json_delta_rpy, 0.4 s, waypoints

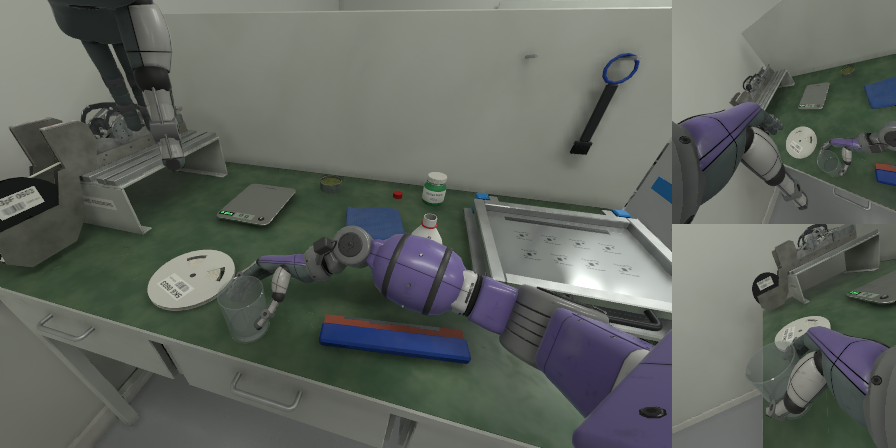R 538 -65 53, -25 80 -55, 96 30 0, 72, tips 15 4 124, 21 91 125, 4 92 125, -12 89 122. L 472 -34 385, 0 0 -100, -100 0 0, 96, tips 15 12 123, 21 -106 124, 4 -106 125, -13 -107 122. Camera 168 -43 466, 72 -40 -57, -49 -87 0

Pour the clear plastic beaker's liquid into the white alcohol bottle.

{"right": {"position": {"x": 0.0, "y": 0.0, "z": 1.0}, "grip": 0.55, "thumb": {"thumb_x": 1.0, "thumb_y": 19.9, "thumb_z": -1.0}, "index": {"index_x": -0.4, "index_y": -12.4, "index_z": -0.1}, "middle": {"middle_x": 0.0, "middle_y": -6.8, "middle_z": -0.6}, "ring": {"ring_x": 0.0, "ring_y": -3.6, "ring_z": 0.0}}}
